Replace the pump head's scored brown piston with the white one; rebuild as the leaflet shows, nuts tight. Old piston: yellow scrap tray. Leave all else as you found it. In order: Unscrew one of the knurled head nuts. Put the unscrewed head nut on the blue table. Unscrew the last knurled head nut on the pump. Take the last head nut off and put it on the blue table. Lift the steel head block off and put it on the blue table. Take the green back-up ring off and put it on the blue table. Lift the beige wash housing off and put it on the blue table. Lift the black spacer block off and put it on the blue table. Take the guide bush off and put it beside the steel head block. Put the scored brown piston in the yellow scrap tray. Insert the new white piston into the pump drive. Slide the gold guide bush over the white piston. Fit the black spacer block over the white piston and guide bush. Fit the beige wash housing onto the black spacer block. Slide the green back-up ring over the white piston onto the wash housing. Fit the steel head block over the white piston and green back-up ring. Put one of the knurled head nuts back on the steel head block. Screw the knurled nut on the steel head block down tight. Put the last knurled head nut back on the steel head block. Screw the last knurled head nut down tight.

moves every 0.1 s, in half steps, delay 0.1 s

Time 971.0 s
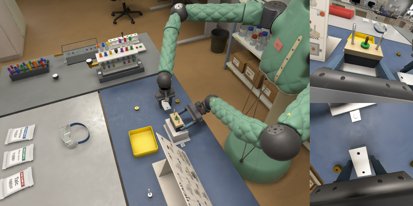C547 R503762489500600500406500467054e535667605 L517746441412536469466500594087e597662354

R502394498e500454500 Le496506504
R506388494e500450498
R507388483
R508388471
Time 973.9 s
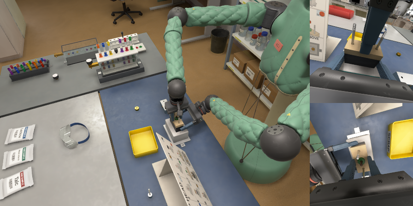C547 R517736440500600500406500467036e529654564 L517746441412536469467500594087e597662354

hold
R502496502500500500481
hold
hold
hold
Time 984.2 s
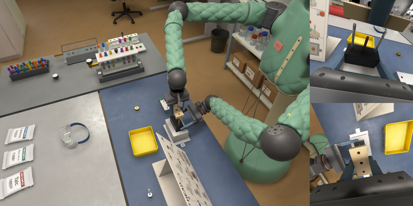C547 R516721441500600500406500467042e529647566 L517746441412536469467500594087e597663354

R415494549e500510522
R404496554e500514522
R400498556e499520518
R402500554e499520510
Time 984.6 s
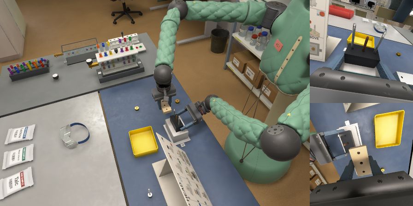C547 R497720451501600500406501467042e529648573 L517746441412536469467500594087e597662354

R400508556e498524506
R404524554e498532500
R410542551e498542494
R425562544e497548486
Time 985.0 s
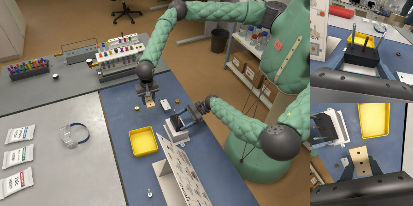C547 R478723460501600500406501467042e529650576 L517746441412536469467500594087e597662354

R437580537
R454594526
R469602516e498570468
R483608509e499568464
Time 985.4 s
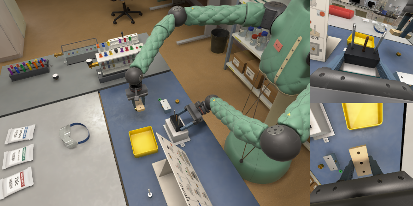C547 R464739468501600500406501467042e529660575 L517746441412536469467500594087e597663354

R492608507e501570466
R498590504e504562470
R502568502e504552472
R502544500e504538474
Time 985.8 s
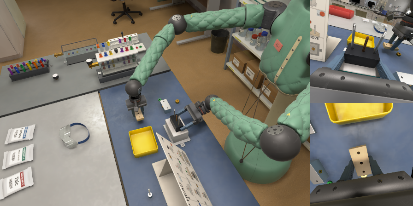C547 R462761469500600500406500467042e529671572 L517746441412536469467500594087e597662354

R504528500e502532474
R502510502e502522480
Re500516478
hold
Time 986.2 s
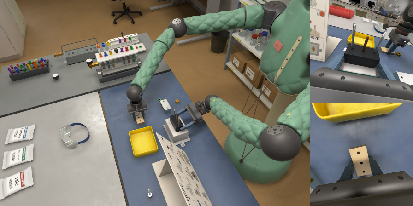C547 R462768469500600500406500467042e529675571 L517746441412536469467500594087e597662354

hold
R502494502
hold
hold
hold
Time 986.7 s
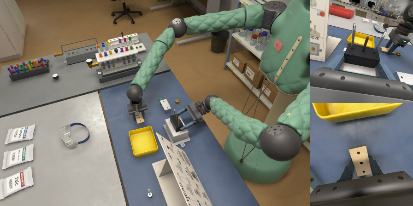C547 R462768469500600500406500467042e529674571 L517746441412536469467500594087e597662354

R502498502500500500515
hold
R502498502
hold
R502496502
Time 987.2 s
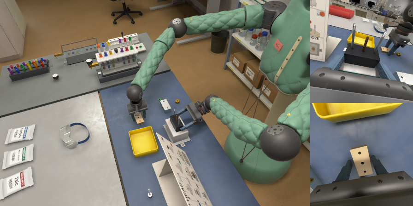C547 R462768469500600500406500467057e529675571 L517746441412536469467500594087e597662354

R502480502
R500460502
R500428502
R502402500e498460494
R506384500e498452498
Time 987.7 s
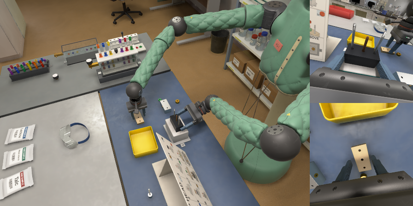C547 R462761469500600500406500467057e529672573 L517746441412536469467500594087e597662354

R510384499e498450494
R520386494e500454494
R529388486e502456494
R544400479e501462490
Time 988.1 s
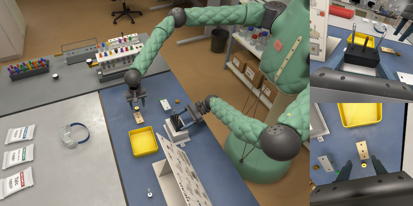C547 R464735468500600500406500467057e529656576 L517746441412536469467500594087e597662354

R560406469e501466486
R575426462e501472482
R587446457e500482480
R597464452e500484476
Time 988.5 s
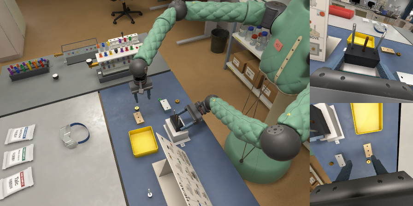C547 R475720463500600500406500467057e530649577 L517746441412536469467500594087e597662354

R600480450
R602492448
R602496448
R598502450e497506458
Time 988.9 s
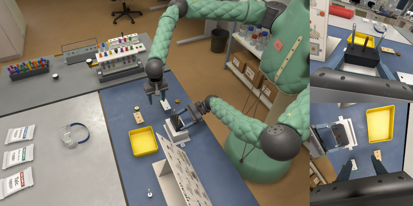C547 R495715452500600500406500467057e530645573 L517746441412536469467500594087e597662354

R595510453e499504460
R577530462
R554552476
R527566488
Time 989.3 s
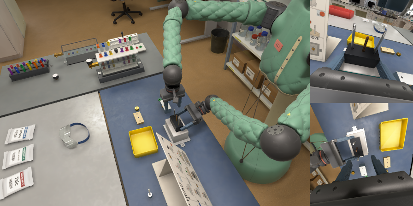C547 R513718442500600500406500467057e530645567 L517746441412536469467500594087e597663354

R512574497e495552482
R502566504e497542486
R502552504
R502530502
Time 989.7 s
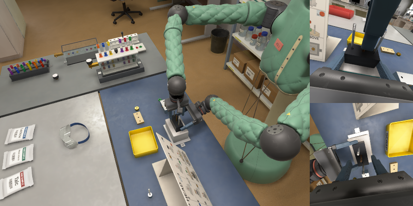C547 R516732440500600500406500467057e529652564 L517746441412536469467500594087e597662355

R500506502
hold
hold
L502498504500500500521
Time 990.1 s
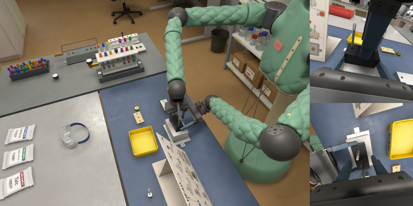C547 R516737440500600500406500467057e529655564 L517746441412536469467500594087e597662354

hold
hold
hold
R502498502
R502512502 L516490505
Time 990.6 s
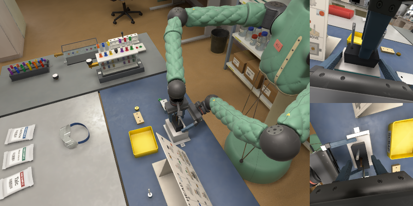C547 R516737441500600500406500467057e529655564 L517746441412536469467500594108e597663354

R504530502 L535482511e502500498
R504536504 L552476520e500498500
R502530504 L560472523e498496502
R500518502 L560474523e496498502
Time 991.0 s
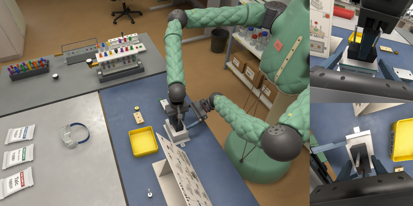C547 R517743441500600500406500467057e529657563 L525743444412536469467500594108e598662354

R502506502 L548480518
L529486512
hold
hold
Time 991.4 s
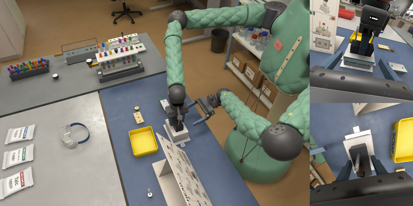C547 R517745441500600500406500467057e529659563 L533740446412536469467500594108e598661354

hold
R502496502498500500475
hold
hold
hold
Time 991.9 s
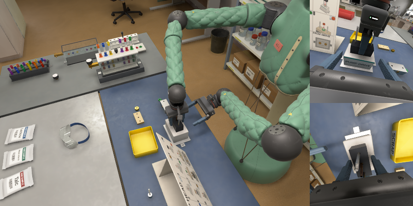C547 R517745441500600500406500467047e529659564 L533740446412536469467500594108e598661354

hold
R502486502
R502474502
R502454502
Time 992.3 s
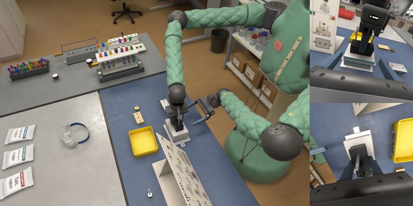C547 R517744440500600500406500467043e529659564 L533740446412536469467500594108e598661354

R500440504e502474494
R500428504e502470496
R502426502e502472496
R502426502
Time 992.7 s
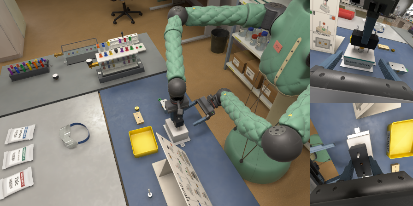C547 R517730440500600500406500467043e529651565 L533739446412536469467500594108e598661354

R502434504
R502438504
R502444504
R502462502
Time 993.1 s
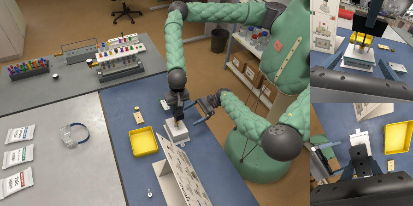C547 R517720441500600500406500467043e529647566 L533740446412536469467500594108e598661354

hold
hold
R500496502
R500494504
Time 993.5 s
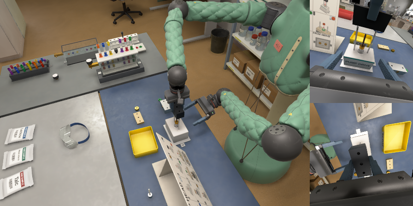C547 R517717441500600500406500467043e530645566 L533740446412536469467500594108e598661354

R489490515
R476486530e499502516
R456486552e501500534
R439490569e502504546
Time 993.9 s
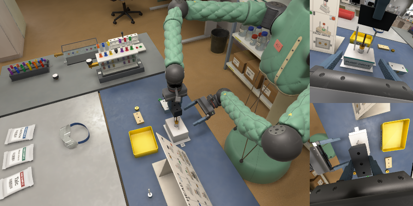C547 R513716444500600500406500467043e530645568 L533740446412536469467500594108e598661354

R428500580
R426506580
R430524576
R433542571e500534532
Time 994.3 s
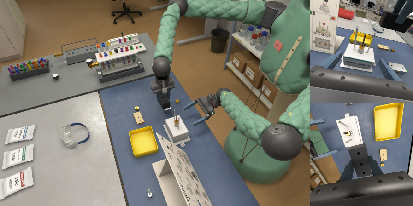C547 R496718461500600499406500467043e530647583 L533740446412536469467500594108e598661354

R443562563e500538522
R454576552e499546514
R465592539e496560500
R476600526e495564490
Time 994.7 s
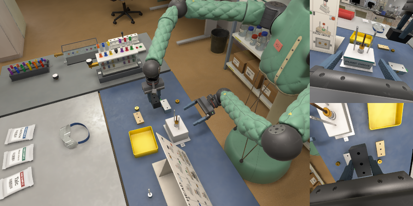C547 R487732472500600499406500467043e531652588 L533740446412536469467500594108e598661354

R487600515e495562482 Le496502502
R497604508e496564478
R500584502
R502566502
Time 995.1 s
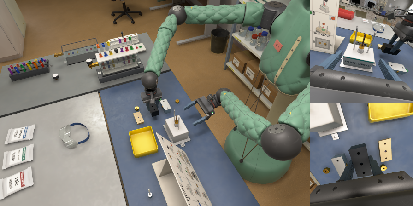C547 R484753474500600499406500467043e531663589 L533740446412536469467500594108e598661354

R504544500
R502528500
R502512500
hold
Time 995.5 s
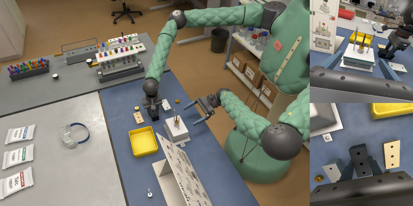C547 R484763474500600499406500467043e531670587 L533740446412536469467500594108e598661354

hold
hold
R502496500
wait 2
R502496502
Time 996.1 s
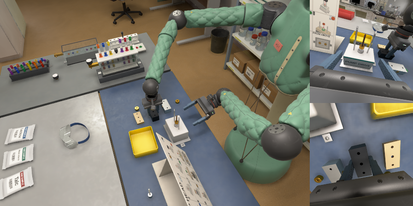C547 R484763474500600499406500467043e531670587 L533740446412536469467500594108e598661354

hold
R502494502
R502494500
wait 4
R502496502500500500511 L502498502500500500460
L502498502500500500460
L502498500500500500460
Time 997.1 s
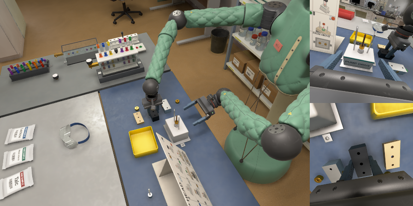C547 R484763474500600499406500467043e531670587 L533740446412536469467500594108e598661354

L502498500500500500460
R502498500 L502498500500500500460
L502496502500500500460
hold
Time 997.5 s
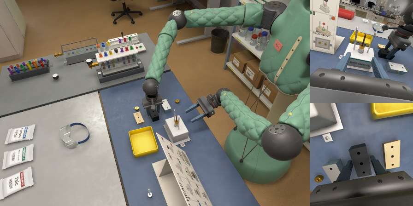C547 R484763474500600499406500467054e531670587 L533740446412536469467500594051e598661354

hold
R502486502 L502496494500506496500
R500466502 L500490480503518488500
R502434502 L502484468505526482500e567450439
